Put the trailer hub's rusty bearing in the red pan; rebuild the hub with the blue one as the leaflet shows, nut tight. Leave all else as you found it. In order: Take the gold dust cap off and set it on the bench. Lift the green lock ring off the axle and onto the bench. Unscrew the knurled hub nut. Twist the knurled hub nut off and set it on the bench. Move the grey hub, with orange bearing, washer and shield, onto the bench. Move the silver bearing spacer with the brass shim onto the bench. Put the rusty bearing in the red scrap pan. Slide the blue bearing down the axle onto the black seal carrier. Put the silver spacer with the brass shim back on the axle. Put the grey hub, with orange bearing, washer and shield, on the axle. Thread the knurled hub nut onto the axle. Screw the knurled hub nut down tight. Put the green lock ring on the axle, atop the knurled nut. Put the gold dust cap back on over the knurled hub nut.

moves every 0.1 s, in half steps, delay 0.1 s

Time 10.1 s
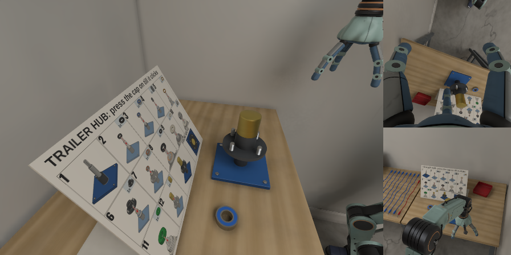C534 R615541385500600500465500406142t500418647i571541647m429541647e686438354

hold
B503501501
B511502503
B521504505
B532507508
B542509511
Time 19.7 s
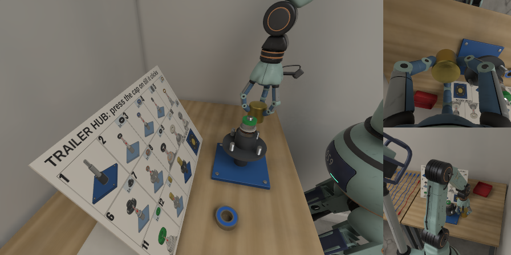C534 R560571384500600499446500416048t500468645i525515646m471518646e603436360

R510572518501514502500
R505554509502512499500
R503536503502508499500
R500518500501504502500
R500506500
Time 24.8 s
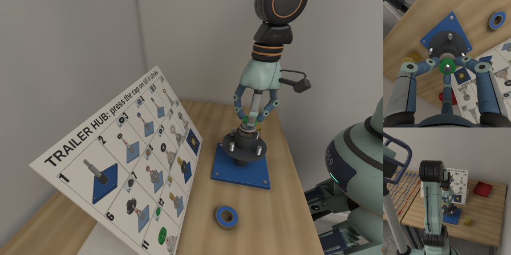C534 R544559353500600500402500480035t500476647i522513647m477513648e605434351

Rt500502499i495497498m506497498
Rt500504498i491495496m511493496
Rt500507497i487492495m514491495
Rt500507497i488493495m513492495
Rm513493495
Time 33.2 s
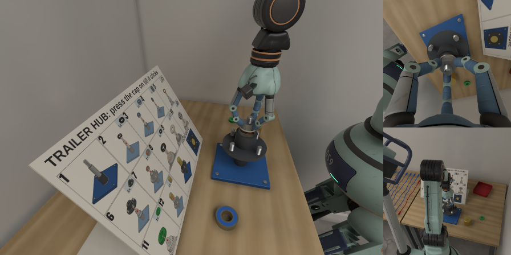C534 R544562353500600500455500589026t500480646i520511646m482510646e603435351

hold
R501500502500456500500
R501500502500412500500
R500500500500396500500t500523487i473481481m529486481
R500498500502394499500t500520489i477478483m528492483
R500498500502392499500t500523487i477472480m533494480
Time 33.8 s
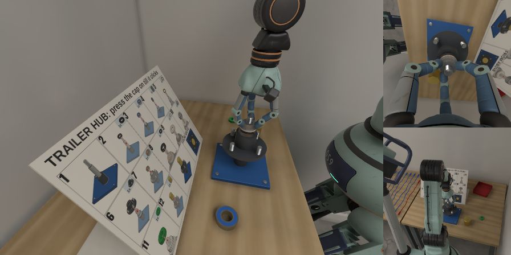C534 R544562353500600500412500547025t500482645i513519645m480501645e603435351

R498498501500392500500t500525485i478466477m537497478
R498496501500392500500t500528482i477463473m541497474
R499496498501392502500i477462472m541498474
R500498497501392502500t499528482i476463472m541497474
R502498496502392499500t499528483m540498474
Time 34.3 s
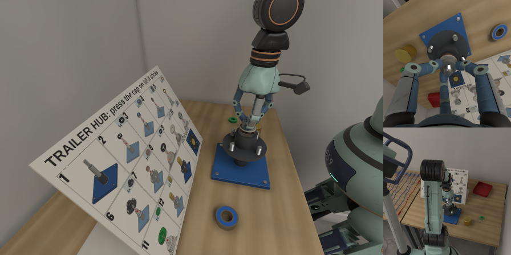C534 R543562354499600500418499442024t500482645i515517646m481503645e603435351

R503498495502394499500
R505498493502394499500
R508498493502392499500t499528482i471466471m538496474
R510498494502392499500
R512498495502394499500
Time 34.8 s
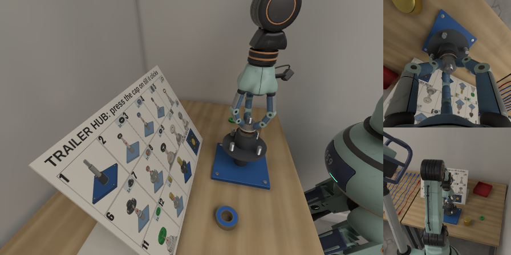C534 R542562353500600500505500400024t500482646i521512646m485507645e602435351

R513498497502394499500t499528482m536495475
R514498498502394499500
R514498501502394499500i460480471m531482474
R514498504502394499500
R512498505500400500500t500522488i468484481m524486482
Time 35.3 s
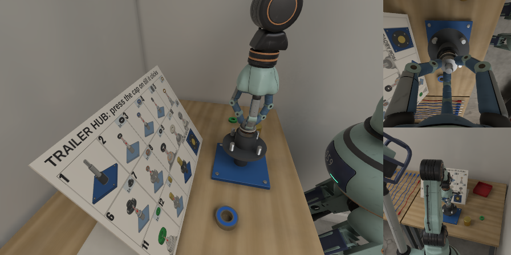C534 R542562352500600501581500441023t500481646i522512646m485505645e602435351

R510498505500438500500t500508496i491491496m511498495
R507498502500476500500t500499500i506497501m504507500
R507498502t500498500i508498501m503508500
Rt500497500i509500501m501508500
Rt500494500i509501500m495508500
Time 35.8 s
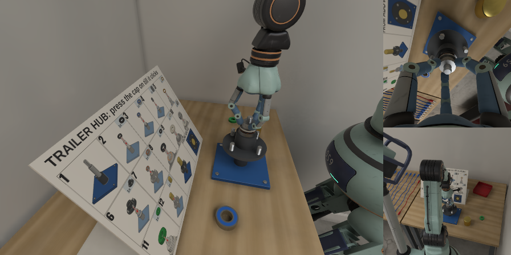C534 R543562353499600500597501476032t500477646i524513647m480507646e603435351

Rt500493500i502500500m495509500
Ri499500500m495508500
R500500500500508500500t500499500m498503501
R500500500500546500500m499499501
R500500500500588500500
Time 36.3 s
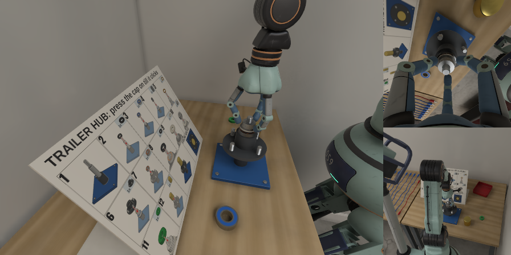C534 R544562353499600500592501462043t500471646i526514647m475516646e603435351

R500500500499606498500
R500500500497612500500
R500500500500610500500
R500500500500610500500
R499500498500610500500
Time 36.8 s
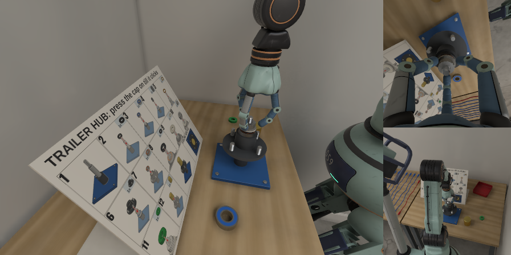C534 R544562353500600500516500401042t500471646i525514647m475514647e603435351

R500500500500610500500
R500500500498610501500
R500500500498610501500
R500500500500612500500
R500500500500612500500
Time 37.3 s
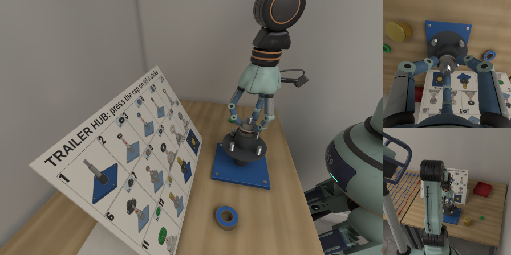C534 R544562353500600500423500436042t500471646i525514647m475514647e603435351

R500500500498612501500
R500500500498610501500
R500500500500610500500
R500500500499610498500
R500500500498610501500
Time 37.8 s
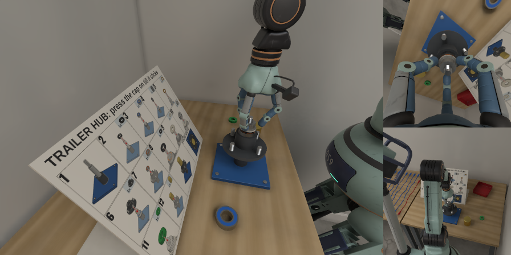C534 R544562353500600501403500525042t500471646i525514647m475514647e603435351

R500500500498610501500
R500500500498610501500
R500500500500610500500
R500500500500610500500
R500500500500610500500
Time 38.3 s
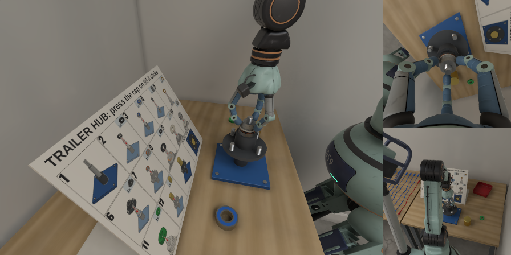C534 R544562353500600500473500596042t500471646i525514647m475514647e603435351

R500500500498610501500
R500500500498610501500
R500500500500612500500
R500500500500612500500
R500500500500610500500
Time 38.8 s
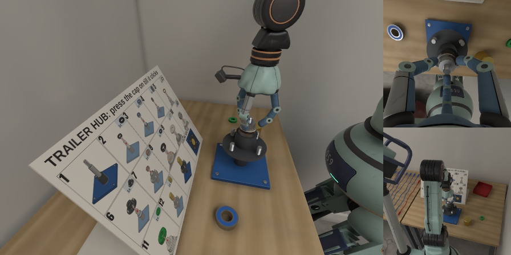C534 R544562353500600500569500572042t500471646i525514647m475514647e603435351

R500500500500602500500
R500500500500564500500
R500500500500524500500
hold
Rt500504500i495498500m505498500
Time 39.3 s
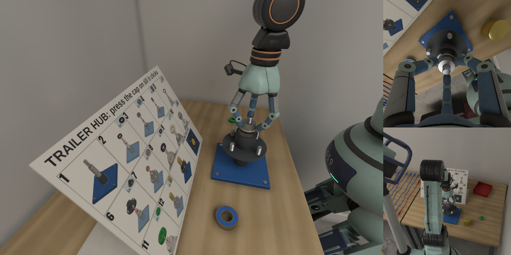C534 R544562353500600500598500520042t500471646i525514647m475514647e603435351

hold
Rt500504500i495498500m505497500
Rt500499500i495497500m505497500
Rt500499500i495497500m505497500
Ri497499500m505497500
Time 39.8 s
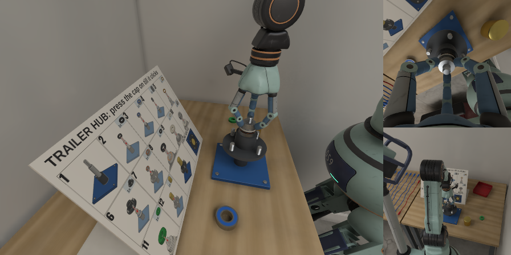C534 R544562353500600500598500520031t500473647i519511648m481511647e603435351

Rt500505499i493496497m506497497
Rt500515494i481489489m518490489
Rt500519492i476487485m523487485
Rt500520490i473485482m525486483
Rt500521490i472485481m527485482
hold
Ri472485482
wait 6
R500498500500454500500t500518492i475487485m523488486
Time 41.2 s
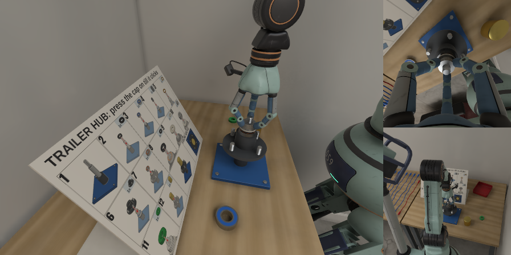C534 R544562353500600500598500521026t500476646i518510646m483509646e603435351

R500498500500408500500t500515493i478489487m520489488
R500498500500390500500i479488488m520491489
R500498500500390500500t500515493i479487487m522491488
R502498499500388500500t500516493i478486487m524490487
R502498499500390500500
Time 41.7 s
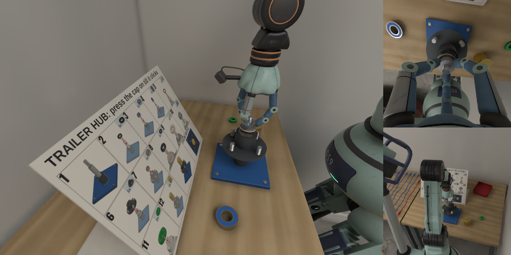C534 R544562353500600500539500592026t500477645i517512646m483509646e603435351

R500498497500390500500t500515493i478486487m523491487
R500498497500388500500i479486487m522491488
R502498499502390499500
R502498499502390499500t500513494m521491488
R503498497500388500500
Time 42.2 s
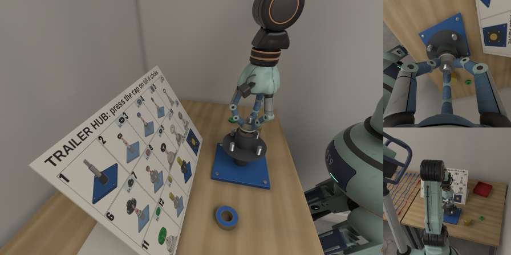C534 R543562354500600501450499586026t500478645i518512647m483510646e603435351

R503498497500388500500i480486488m521492489
R503498497502390499500
R503498497502390499500
R503498497500388497500
R504498499500390497500
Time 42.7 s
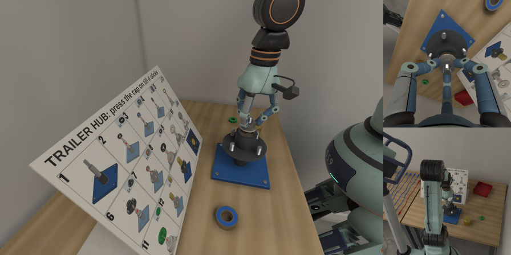C534 R543562353499600500400499500027t500478645i517512647m482510646e603435351

R504498499502388499500t500512495i480485488m522493489
R504498499500388500500
R504498499502388499500
R504498499502390499500
R504498499502390499500
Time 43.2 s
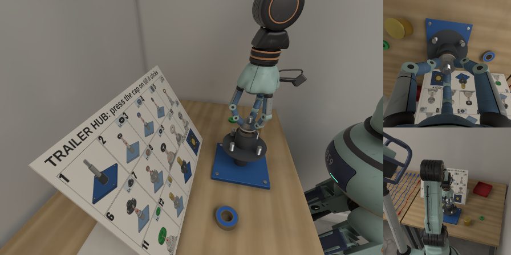C534 R543562353500600500459500409027t500477645i517512647m483510647e603435351

R506498500502390499500m523493488
R506498500502388499500
R506498500502390499500
R504498502502390499500
R504498502500388500500
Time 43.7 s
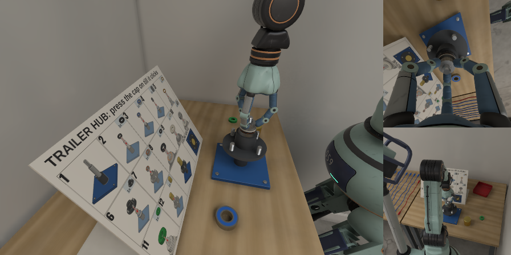C534 R543562353500600500558500418027t500477646i517512647m483510646e603435351

R504498502500388500500
R504498502502398499500t500510496i484489491m517494492
R501498502502436499500t500504499i494496498m506498498
R501498502500476500500t500499500i501501500m499501500
Rt500497500i503502500m498502500
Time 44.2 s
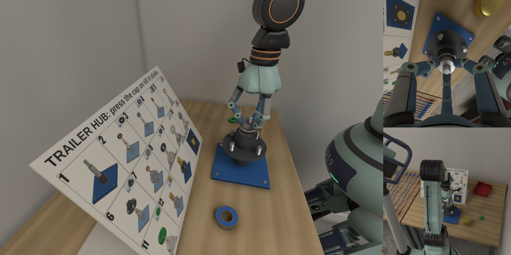C534 R543562353500600500597500476029t500476646i518512647m481510647e603435351

Rt500495500i504502500m497503500
hold
Rt500499500m498502500
Rt500501500i503501500m496502500
R500500500500508500500t500501500
R500500500500546500500
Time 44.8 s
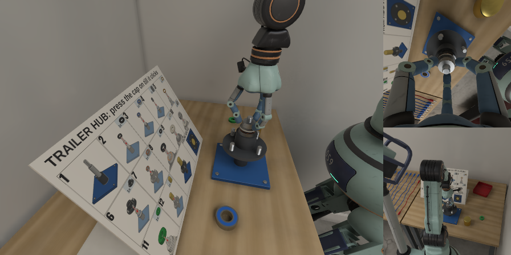C534 R544561353500600500597500475038t500472646i523515647m477513647e603435351

R500500500500586500500t500499501i502500500
R500500500500606500500
R500500500500610500500t500499500
R500500500498610501500
R500500500498610501500
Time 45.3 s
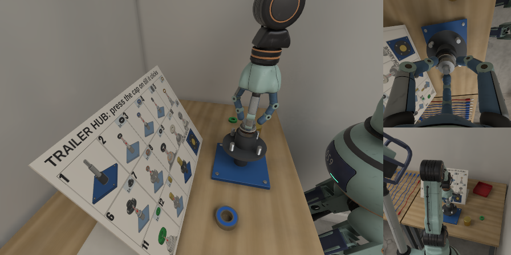C534 R544561353500600500554500416042t500471647i525515647m475514647e603435351

R500500500500610500500
R500500500500610500500
R500500500500610500500
R500500500498612501500
R500500500498610501500
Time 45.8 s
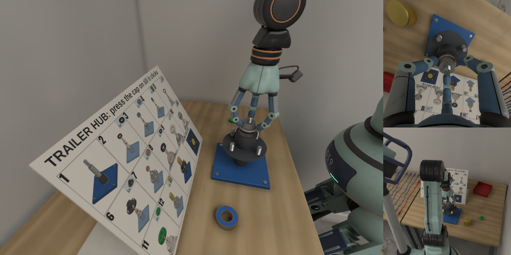C534 R544561353500600501455500411042t500471647i525515647m475514647e603435351

R500500500499610498500
R500500500499610498500
R500500500498612501500
R500500500498612501500
R500500500500610500500
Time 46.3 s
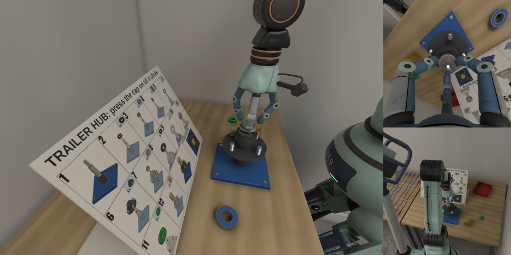C534 R544561353500600500400500505042t500471647i525515647m475514647e603435351

R500500500500610500500
R500500500498610501500
R500500500498610501500
R500500500500610500500
R500500500500610500500
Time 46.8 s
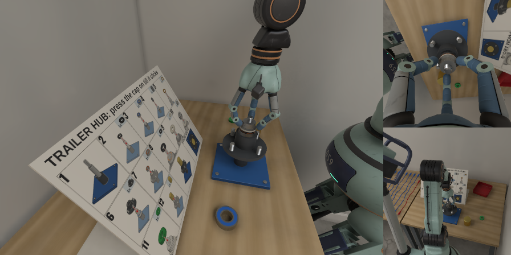C534 R544561353500600500445500583042t500471647i525515647m475514647e603435351

R500500500500610500500
R500500500498610501500
R500500500498612501500
R500500500500610500500
R500500500500610500500
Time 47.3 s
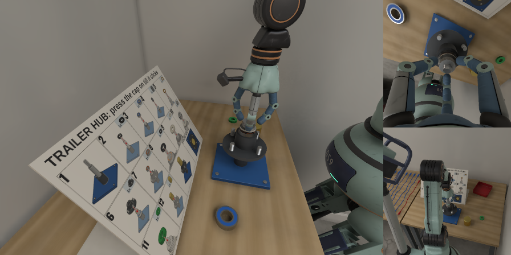C534 R544561353500600500544500590042t500471647i525515647m475514647e603435351

R500500500500610500500
R500500500500604500500
R500500500500564500500
R500500500500524500500
hold
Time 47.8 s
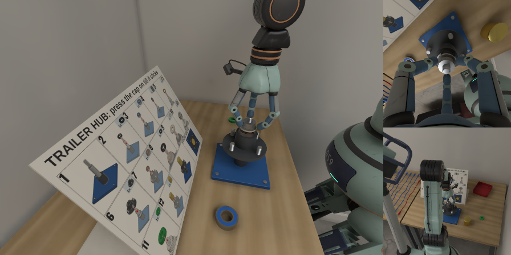C534 R544561353500600500597500522042t500471647i525515647m475514647e603435351

Rt500505500i495497500m505497500
hold
Rt500505500i495497499m505497499
Rt500505500i494497499m505497499
Rt500499500i495497500m505498500
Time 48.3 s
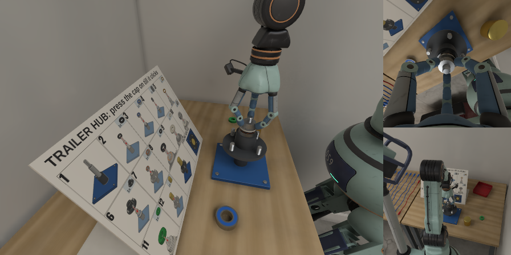C534 R544561353500600500598500520032t500475647i521512647m479511647e603435351

Rt500499500i500499500m504498500
Rt500505498i495497497m504498498
Rt500513495i487493493m511494494
Rt500515494i485491492m513493492
Rt500513495
Rm513492493
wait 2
R502498499500454500500
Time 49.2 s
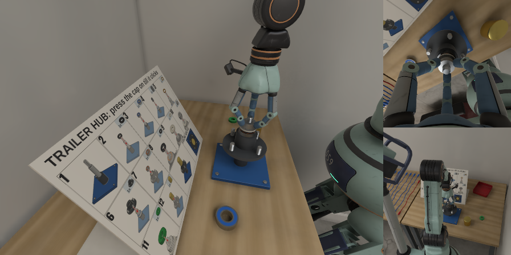C534 R544562353500600500598500520027t500477646i518511646m483510646e603435351

R502498499500408500500
R500498500500390500500t500513495i486490492m513491493
R500498500500388500500t500515494i484489491m515490492
R502498499500388500500t500516493i482487489m517489490
R502498499502388499500t500517493i481487489m517488490
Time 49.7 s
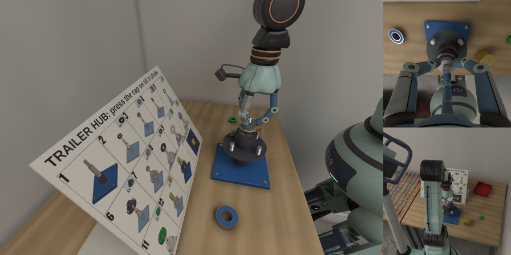C534 R543562353500600500558500582027t500478646i518511646m483510646e603435351

R502498499502388499500t500516493i481486489
R502498499500390500500
R503498497500390500500
R503498497502388499500
R503498497502388499500
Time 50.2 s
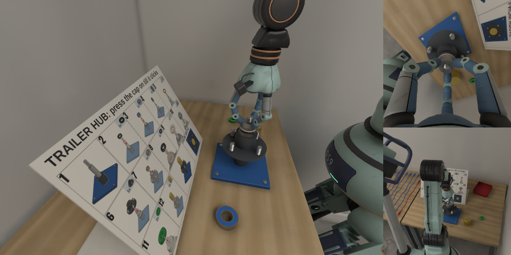C534 R543561353499600500459500591026t500478646i518512646m483511646e603435351

R503498497500390500500
R504498499500388500500m517486489
R504498499502388499500
R504500499502390499500
R504500499502390499500
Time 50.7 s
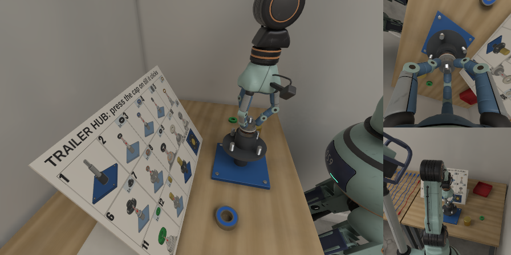C534 R543561353499600500400499500026t500479646i518512646m483511646e603435351

R504498499502388499500
R504498499502388499500
R506498500502390499500
R504498502502390499500i483484489m519487488
R503498500502388499500
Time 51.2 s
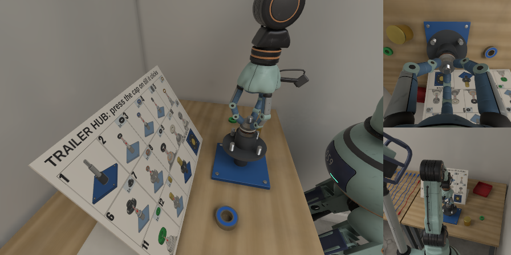C534 R543561353500600500441500420026t500479646i517512646m482510646e603435351

R503498500500388500500
R504498502500390500500
R504498502502390499500
R501498502502388499500
R501498502500388500500
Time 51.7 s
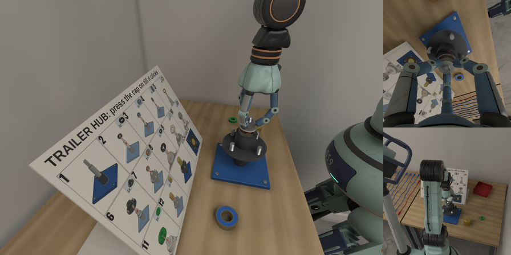C534 R543561353500600500540500408026t500478646i517511646m482510646e603435351

R501498502500390500500
R501498502500398500500t500512495i487489493m514491493
R500500500500436500500t500504499i496496498m505497498
Rt500499500i501501500m499501500
R500500500500496500500t500497500i503502500m497502500
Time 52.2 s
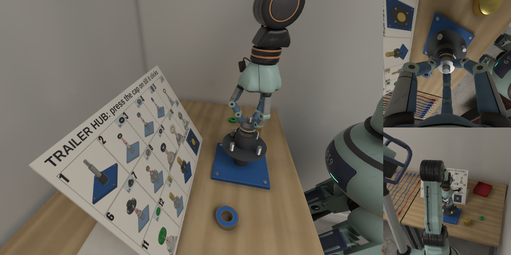C534 R544561353500600500597500474027t500477647i518511646m482510646e603435351

R500500500t500496500i504502500m496502500
Rt500495500i506502500m494504500
Rt500497500m496503500
hold
R500500500500508500500
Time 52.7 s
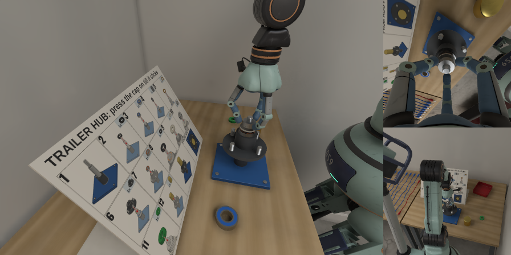C534 R544561353500600500597500476041t500471647i524514647m476514646e603435351

R500500500500546500500
R500500500500588500500
R500500500500608500500
R500500500500610500500
R500500500500610500500
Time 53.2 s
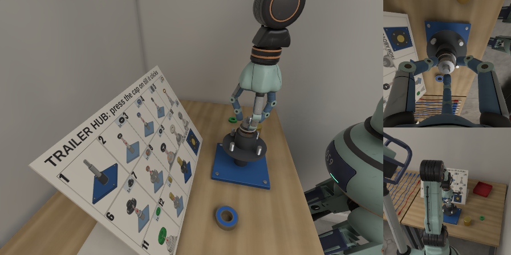C534 R544561353500600500562500422041t500471647i525515647m476514646e603435351

R500500500500608500500
R500500500500610500500
R500500500498612501500
R500500500498610501500
R500500500500610500500
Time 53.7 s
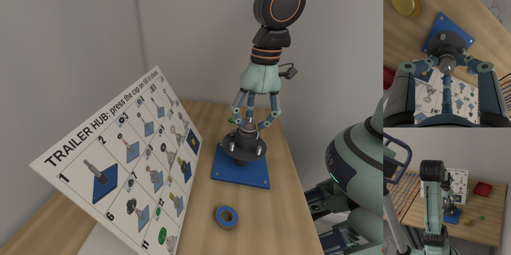C534 R544561353500600500464500407041t500471647i525515647m476514646e604435351

R500500500500610500500
R500500500498610501500
R500500500498610501500
R500500500499610498500
R500500500499612498500
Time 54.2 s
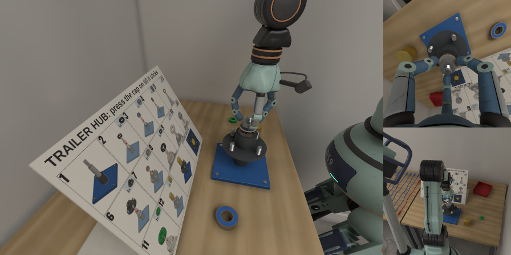C534 R544561353500600500401500483041t500471647i525515647m476514646e603435351

R500500500498612501500
R500500500498610501500
R500500500500610500500
R500500500500612500500
R500500500500612500500
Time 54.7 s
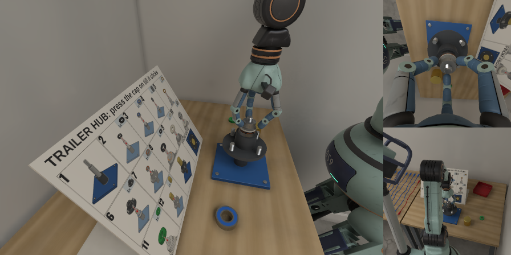C534 R544561353500600500428500569041t500471647i525515647m476514646e603435351

R500500500498610501500
R500500500498610501500
R500500500500612500500
R500500500500610500500
R500500500500610500500
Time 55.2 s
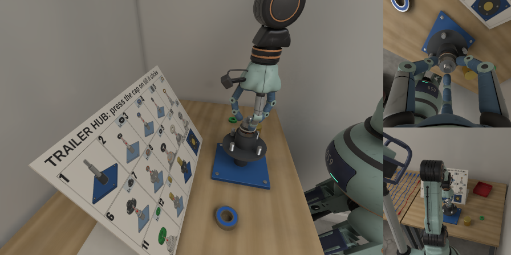C534 R544561353500600500534500594041t500471647i525515647m476514646e603435351

R500500500500610500500
R500500500500610500500
R500500500500604500500
R500500500500564500500
R500500500500524500500
